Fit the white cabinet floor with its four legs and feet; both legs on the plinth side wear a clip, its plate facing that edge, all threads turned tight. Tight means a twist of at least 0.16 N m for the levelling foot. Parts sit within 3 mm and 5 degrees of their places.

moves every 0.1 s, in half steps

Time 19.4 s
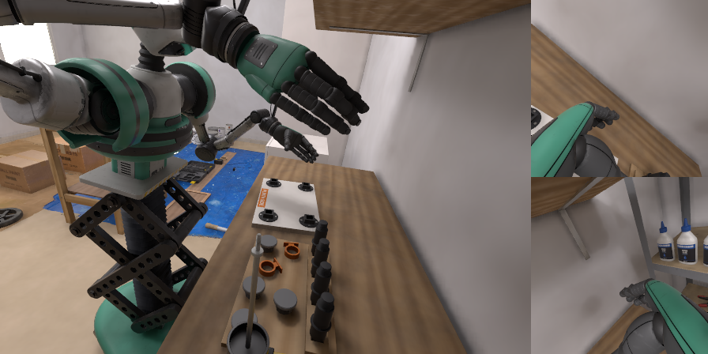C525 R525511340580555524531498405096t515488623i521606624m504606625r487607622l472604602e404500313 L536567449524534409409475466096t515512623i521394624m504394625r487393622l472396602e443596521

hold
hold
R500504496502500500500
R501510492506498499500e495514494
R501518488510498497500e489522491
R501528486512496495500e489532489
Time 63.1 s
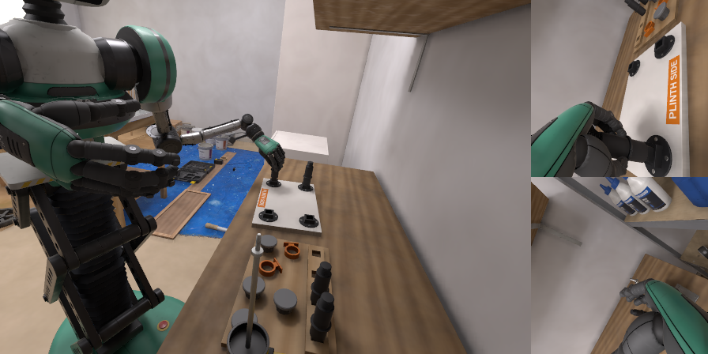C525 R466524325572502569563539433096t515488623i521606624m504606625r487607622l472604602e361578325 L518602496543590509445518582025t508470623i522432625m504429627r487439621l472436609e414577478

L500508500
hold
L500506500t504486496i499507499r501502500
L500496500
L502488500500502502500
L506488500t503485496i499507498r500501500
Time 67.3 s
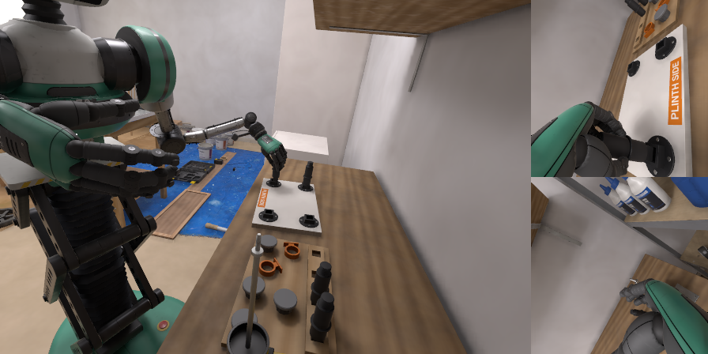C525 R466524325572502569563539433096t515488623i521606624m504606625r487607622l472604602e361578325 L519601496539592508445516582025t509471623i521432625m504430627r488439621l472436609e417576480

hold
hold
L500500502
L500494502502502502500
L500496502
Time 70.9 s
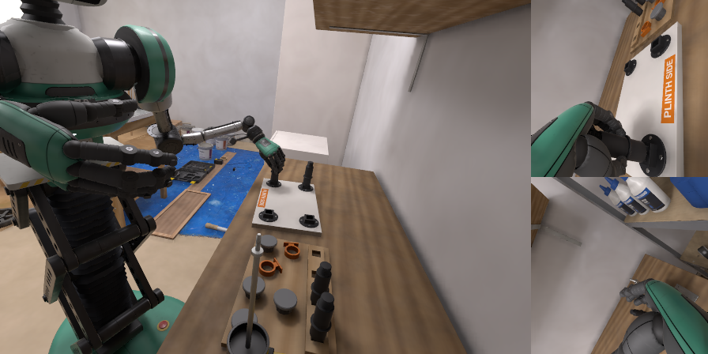C525 R466524325572502569563539433096t515488623i521606624m504606625r487607622l472604602e361578325 L518605496540591508445517582024t508469622i521431625m504429627r488438621l472436609e415576479

L504538502
L502536502
L502538502
L504538502
L504540502
L504542502
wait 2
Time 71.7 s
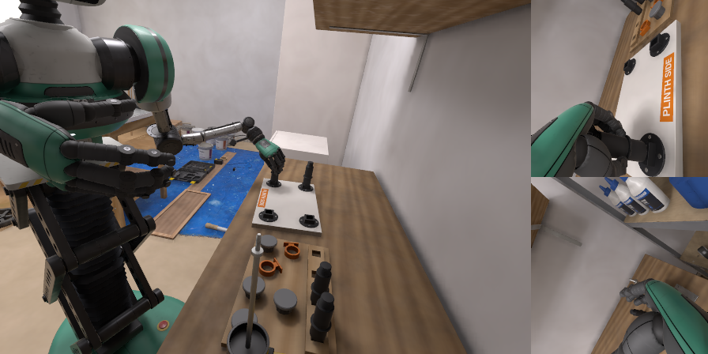C525 R465524325572502569563539433096t515488623i521606624m504606625r487607622l472604602e361578325 L518606496541591508446517582024t508470622i521432625m504429626r488438621l472436609e415576479

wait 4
L506518502500500504500t504494499i500504499m500505499r500501500
L504526502498500506500t500499500i500501500m500501500r500501500
L504524502t500501500i500499500m500499500r500499500l500499500
L502516502t500501500i500498500m500498500r500497500l500498500
L504510502t501503500i500497500m500498499r500497500l500497500
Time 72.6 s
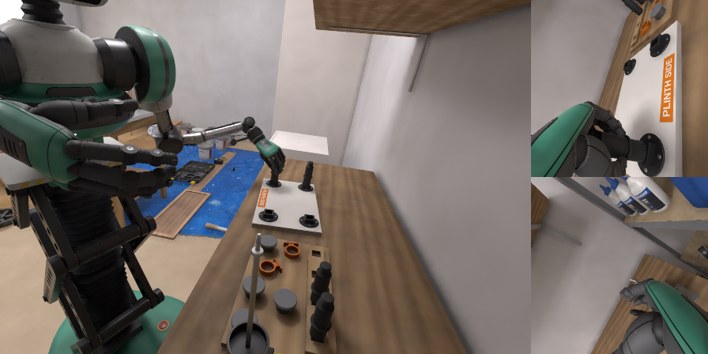C525 R466524325572502569563539433096t515488623i521606624m504606625r487607622l472604602e362578325 L518606496540591508445517582027t507471622i521431625m504428627r488437621l472435609e415576479

L506504500t501504501i500497501m500497500r500497500l500496500
L504502500t504513502i500490501m500493499r500488500l500487500
Lt507522502i500483500m500489499r500485501l500483500
Lt509522501i500488500r500486501l501487500
Lt505510501i500496500r500490500
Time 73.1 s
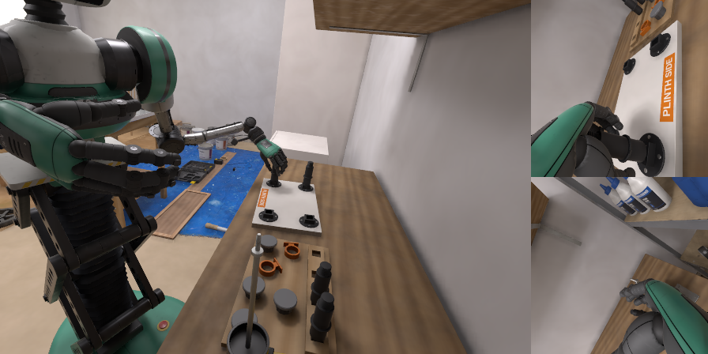C525 R467524325572503569563539433096t515488623i521606624m504606625r487607622l472604602e362578325 L519606496539592507445517582060t514491624i521415625m504417625r488421622l472417609e416576479

Lt501500500l500497500
Lr500497499l500497500
L500500502
Lr500499500
hold
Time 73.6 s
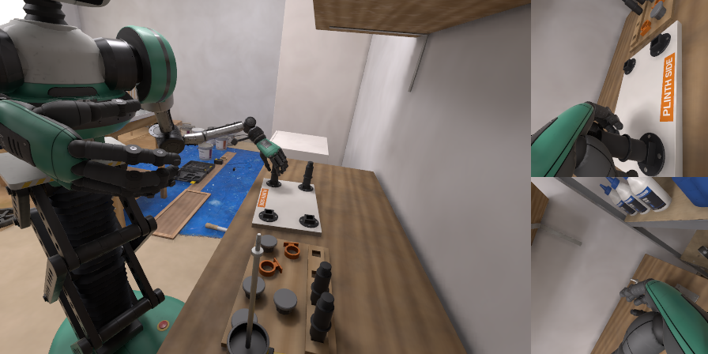C525 R467524325572502569563539433096t515488623i521606624m504606625r487607622l472604602e362578325 L518606496539592507445517582061t515491624i521416625m504415625r487415621l473413609e416576479

hold
L490482499
L482462495502500498500
L473440484504502498500
L470428469504504498500
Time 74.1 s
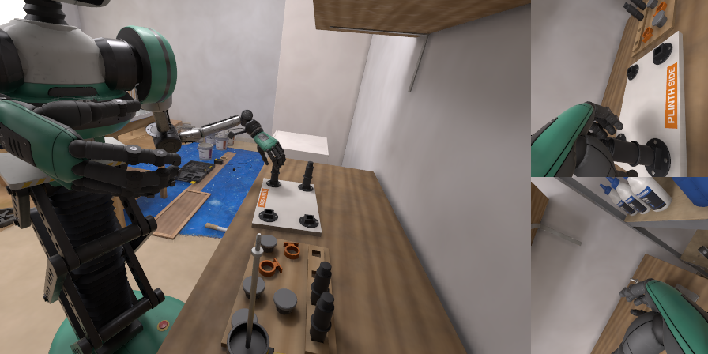C525 R467524325572503569563539433096t515488623i521606624m504606625r487607622l472604602e362578325 L514597494540591509446516583061t515491624i521416625m504415625r487415622l473413609e412575480

L483428444508510501500
L497438417514514503500
L508448400516518505500
L513452397515518507500
L513454397515520507500
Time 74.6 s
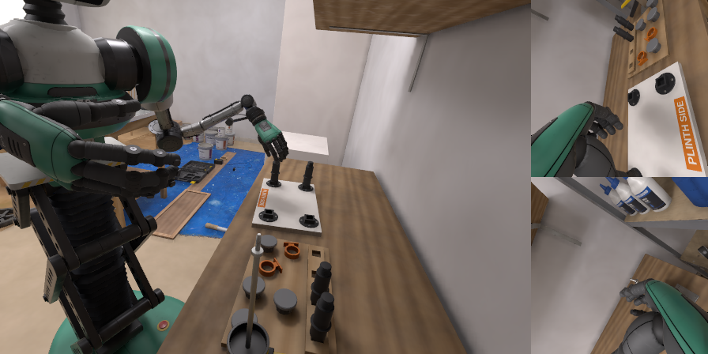C525 R467524325572502569563539433096t515488623i521606624m504606625r487607622l472604602e361578325 L515581471538591515458502591061t515491624i521416625m504415625r487415622l473413609e414574483

L513454397515520507500e563490517
L515456395515518507500
L515458395513516507500
L515464393510512505500
L513470391508508505500
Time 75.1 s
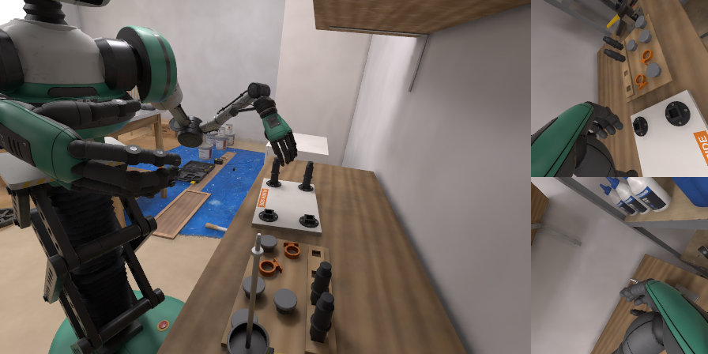C525 R467524325572503569563539433096t515488623i521606624m504606625r487607622l472604602e361578325 L518571443535591522471488595061t515491624i521416625m504415625r487415622l473413609e434569487

L513480389
L513486389502502502500
L513492389500498500500
L511498389498494500500e568490457
L511504387496492498500e559500443
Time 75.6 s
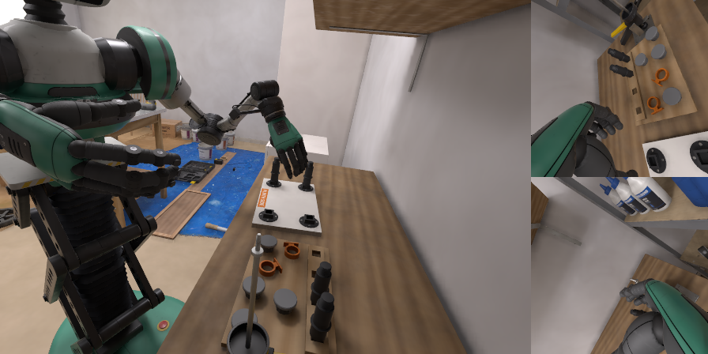C525 R467524325572503569563539433096t515488623i521606624m504606625r487607622l472604602e361578325 L521569414533591525470485594061t515491624i521416625m504415625r487415622l473413609e455563482

L514506385494490498500e552506432
L514510385492486495500e541510423
L514514385490486495500e531516416
L511518387488484495500
L511522387488482495500
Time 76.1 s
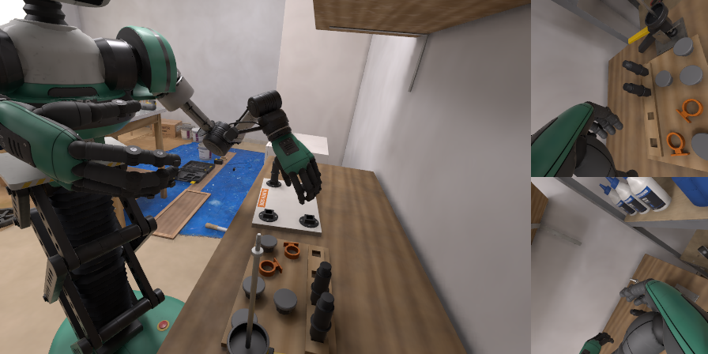C525 R467524325572503569563539433096t515488623i521606624m504606625r487607622l472604602e361578325 L525573384532591524456492590061t515491624i521416625m504415625r487415622l473413609e466566462

L511522387489480493500
L511526387489480493500
L511528389489480493500
L511528391487478493500
L510528399487478493500
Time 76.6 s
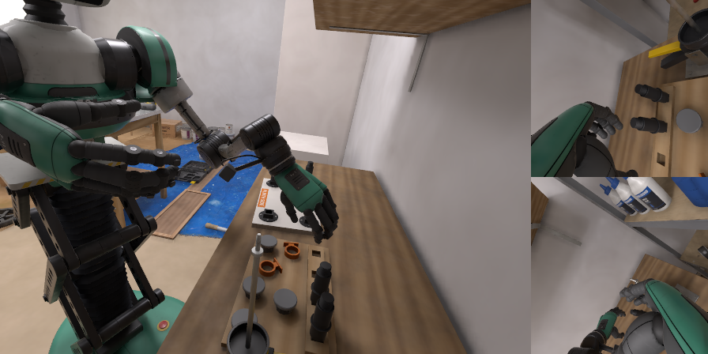C525 R467524325572503569563539433096t515488623i521606624m504606625r487607622l472604602e362578325 L528579356533592522439502579061t515491624i521416625m504415625r487415622l473413609e467567438

L507526410489482493500
L506522430490486495500
L502516450492490497500
L500510472494494498500
hold
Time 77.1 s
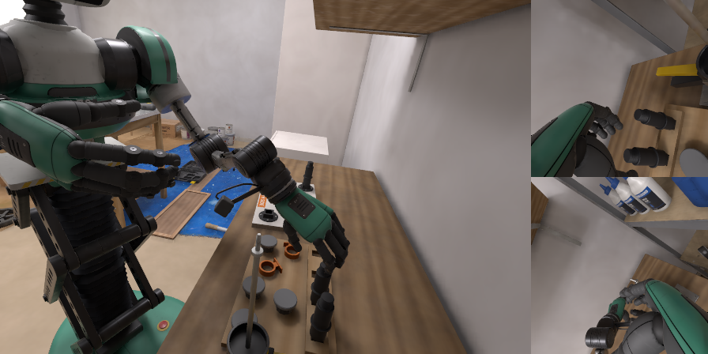C525 R467524325572502569563539433096t515488623i521606624m504606625r487607622l472604602e362578325 L530584342534592521431509572061t515491624i521416625m504415625r487415622l473413609e465566424

hold
hold
L506516504t500496500i500503500m500503500r500503500l500503500
L513536507t500494500i500505500m500505500r500505500l500505500
L523558514t500494500i500505500m500505500r500505500
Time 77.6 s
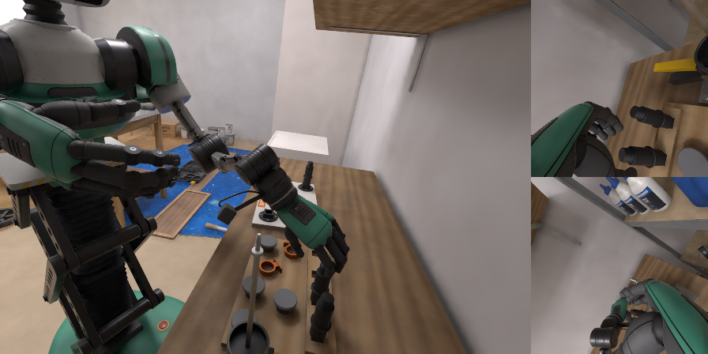C525 R466524325572502569563539433096t515488623i521606624m504606625r487607622l472604602e362578325 L531589343534592520431509572053t515487624i521419625m504419625r488419622l473417609e464567425

L527570516t500495500i500505500m500505500r500505500l500504500
L525570516t500496500i500505500m500505500r500505500l500505500
L521560514t500498500i500501500m500501500l500504500
L517546509t500492499i500504499m500502499
L511534507t500501500i500501500m500501500
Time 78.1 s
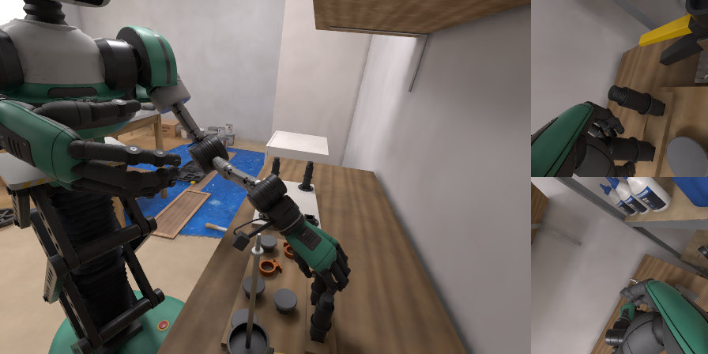C525 R467524325572503569563539433096t515488623i521606624m504606625r487607622l472604602e362578325 L537605347534592520431509572040t515480624i521425625m504424625r488424622l473422609e463569428

L506518504t500495500i500504500m500503500
Lt500502501i500499501m500501501
Li500499500
Lm500499500
Lt500497500i500504500m500503500r500503500l500502500
Lt500495500i500505500m500506500r500505500l500505500
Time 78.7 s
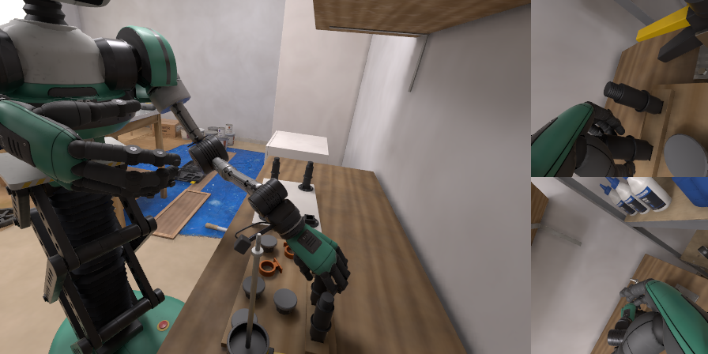C525 R467524325572502569563539433096t515488623i521606624m504606625r487607622l472604602e362578325 L538606347534592520431509572038t515480624i521427626m504427626r488426622l473423609e463569428

Lt500495500i500505500r500505500
Lt500495500i500506500m500506500r500505500l500505500
Lt500496500i500505500m500506500r500505500l500505500
Lt500496500i500506500m500506500r500505500l500505500
Lt500496499i500502499m500501499r500507500l500507500
